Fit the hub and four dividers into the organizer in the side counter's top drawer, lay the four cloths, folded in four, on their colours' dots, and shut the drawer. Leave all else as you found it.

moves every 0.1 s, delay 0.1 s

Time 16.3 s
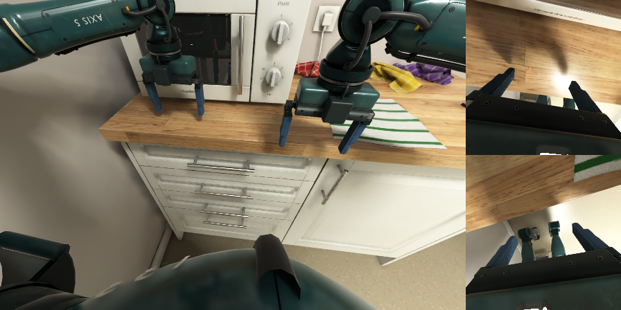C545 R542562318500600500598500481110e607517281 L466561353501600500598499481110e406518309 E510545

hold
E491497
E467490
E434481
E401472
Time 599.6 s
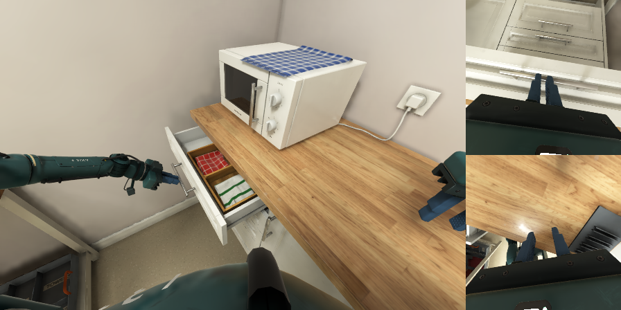C542 R593574288500600501592500461034e636535229 L449636366568568529460501591010e390552297 E508542

L532503520
L532503521500500499500
L531503520500500499500
L529503519
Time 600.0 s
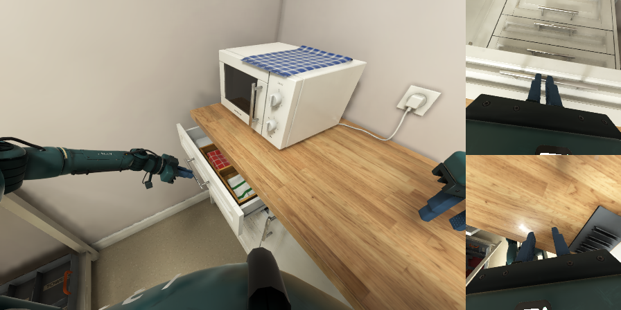C542 R593574288500600501592500461034e636535229 L462636374569566530460501592010e400555304 E508542

L526503517
L522503515501500500500
L518503513
L514503510500499500500
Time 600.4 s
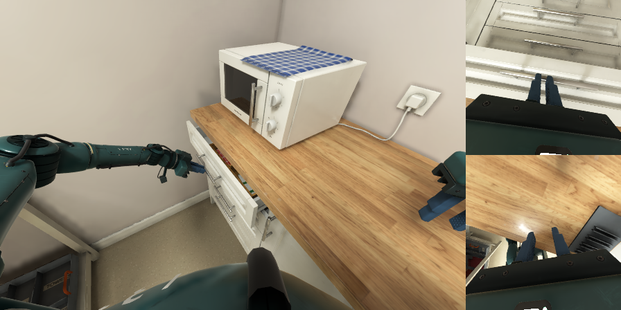C542 R593574288500600500592500461034e636535228 L472636380570565530460500592010e407558309 E508542

L511503508
L507503506
L505503505500500500500
hold
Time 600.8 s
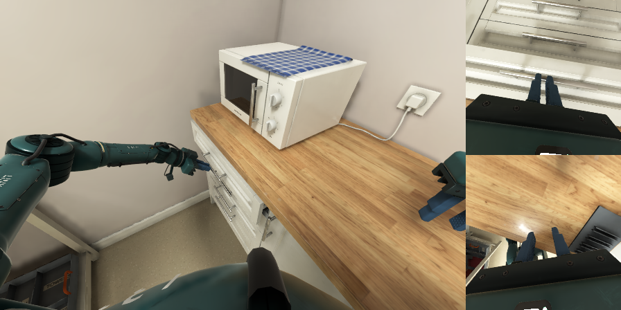C542 R593574288500600501592500461034e636535228 L476636382570565530460500592010e410558310 E508542

hold
hold
L501503502
L503504503500499500500
L505504504500499499500
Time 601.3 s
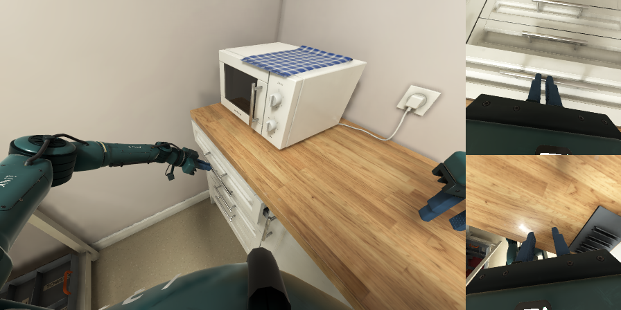C542 R593574288500600501592500461034e636535229 L477636383570565531460500592010e411559310 E508542

L506505504
L506506504
L505506504
L505507504
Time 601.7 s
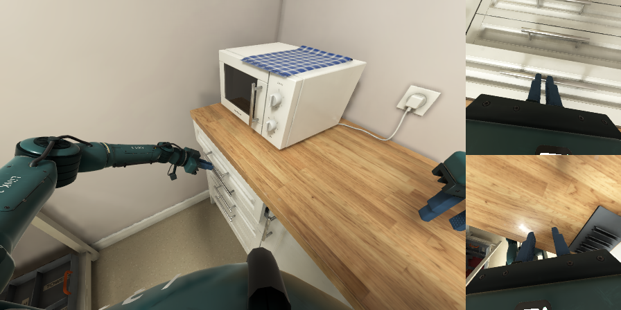C542 R593574288500600501592500461034e636535229 L479636384571564531459500591010e412560311 E508542

L506508504
L506508504
L505508504
L505508504
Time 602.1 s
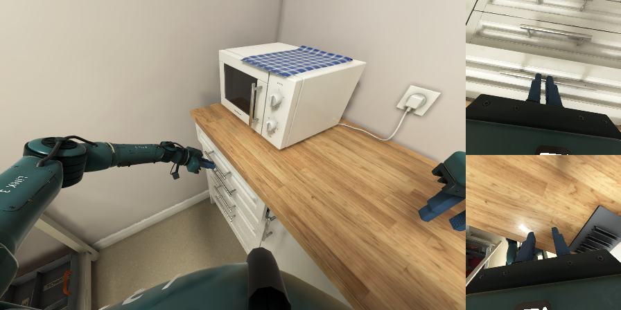C542 R593574288500600501592500461034e636535229 L481636386571563531459500591010e414561312 E508542

L505508504
L505508504
L505508504
L505508504
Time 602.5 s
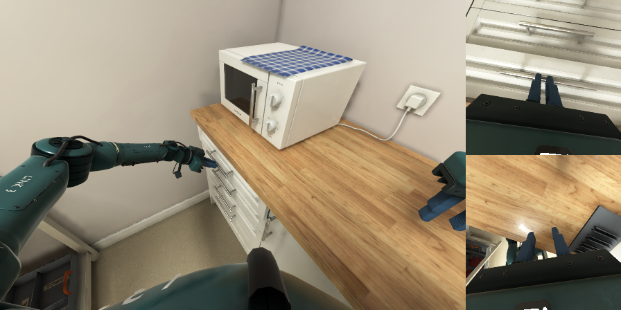C542 R593574288500600501592500461034e636535229 L483636387571563531460500591010e417561312 E508542

L505509504
L504507503
L505499503
L505498503
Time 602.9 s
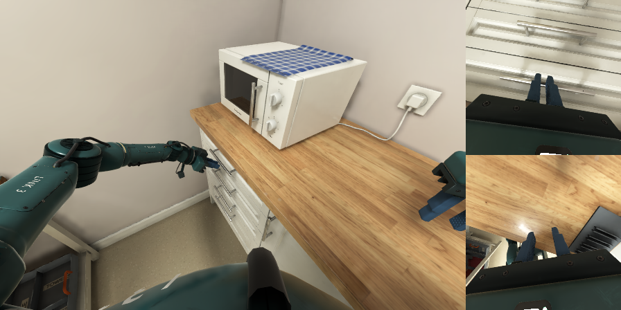C542 R593574287500600500592500461034e636535228 L485639388570564531459501591011e420563313 E508542

L506499504
L508499505
L500501500500500500500
L500500500
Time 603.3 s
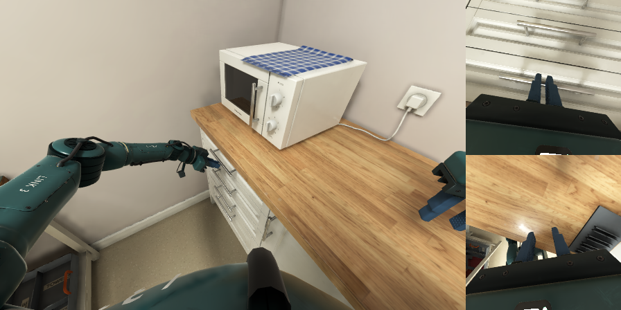C542 R593574288500600501592500461034e636535229 L485639388570565531459501591010e421563314 E508542

hold
hold
hold
hold
R500500500500500500506 L495496495501501500509
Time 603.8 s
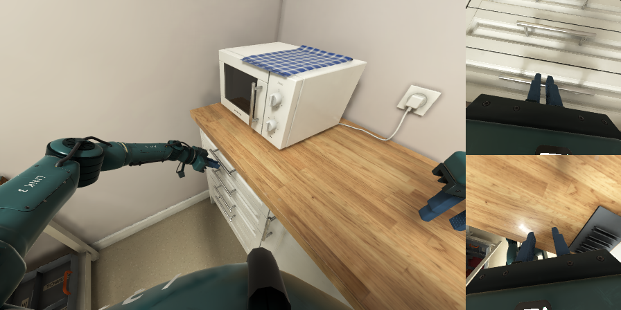C542 R593574287500600500592500461034e636535228 L485639388570565531459501591011e421562313 E508542

R500500500500500500514 L488492490501501500523
L479488485501500501500
R500500500500500500509 L476484481500501502523
L476478480499501503500
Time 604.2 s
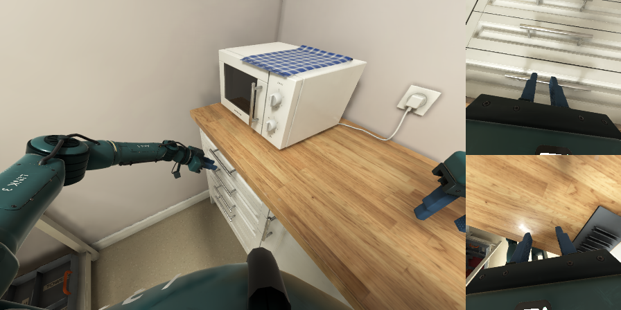C542 R593574287500600500592500461052e636535228 L479635383569565531460499591034e410556310 E508542

R500500500500500500507 L480475480498500503516
L481474480498500504500
R500500500500500500507 L481473480498500504513
L481473481498500504500
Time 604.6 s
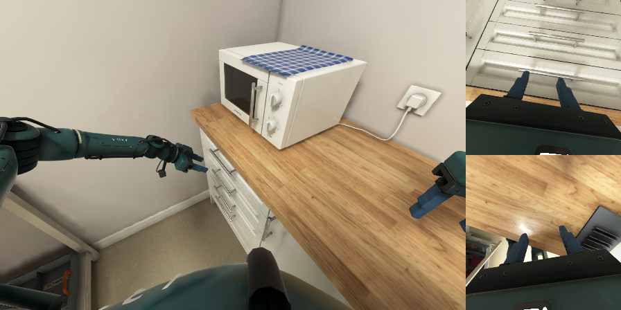C542 R593574288500600500592500461062e636535228 L471626376566569530460499592055e401545307 E508542

R500500500500500500507 L481474480497501504512e481473484
L481474481497501504500e479479480
R500500500500500500503 L482475482498500504506e480482479
L485479485499500504500e483487481
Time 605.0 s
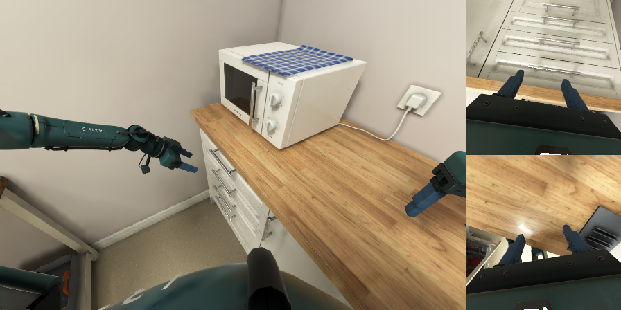C542 R593574287500600500592500461079e636535228 L462613366562574527460499592079e391532297 E508542

L490486490e488496487
L495493495499500501500
hold
L500500500
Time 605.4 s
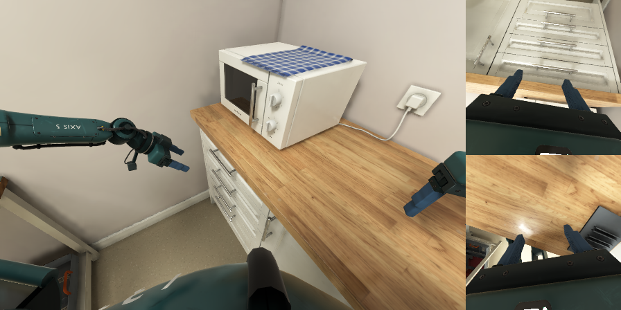C542 R593574288500600500592500461080e636535228 L458608363559576527460499592080e387531294 E508542

hold
hold
hold
L499500500
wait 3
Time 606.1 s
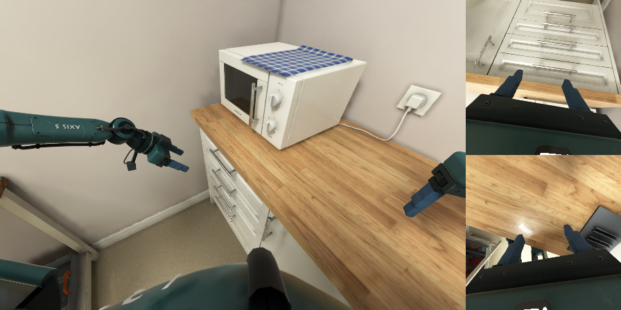C542 R593574287500600500592500461080e636535228 L458608363559576527460499592080e387531294 E508542

hold
hold
hold
hold
